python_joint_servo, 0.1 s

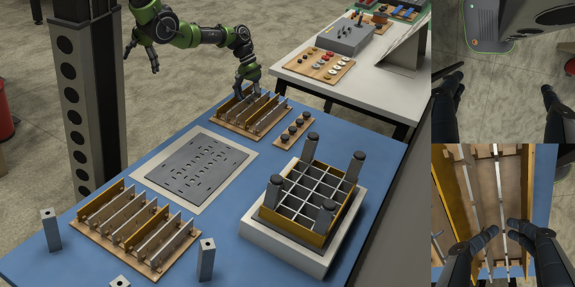R joints -59 24 55 -40 -70 -98, 414 211 56, 0 0 -100, -98 21 0, 14, tips 0 -16 146, 12 15 146, -12 15 146. L joints 3 -62 122 -4 -106 -5, -49 224 78, -10 0 -99, -99 5 10, 126, tips 0 75 145, 12 -74 147, -12 -74 147. Torso joints 788. Base. Camera 727 -1098 822, -24 77 -60, 93 36 9
right.servo_j([-1.034, 0.425, 0.958, -0.705, -1.215, -1.703])
right.gripper.move(0.014)
right.move_thumb(0.000, -0.016, 0.146)
right.move_index(0.012, 0.015, 0.146)
right.move_middle(-0.012, 0.015, 0.146)
left.servo_j([0.047, -1.080, 2.127, -0.073, -1.844, -0.093])
left.gripper.move(0.126)
left.move_thumb(0.000, 0.075, 0.145)
left.move_index(0.012, -0.074, 0.147)
left.move_middle(-0.012, -0.074, 0.147)
torso.move(0.788)
base.move(0.000, 0.000, 0.000)

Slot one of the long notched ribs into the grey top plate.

right.servo_j([-1.035, 0.427, 0.945, -0.710, -1.206, -1.693])
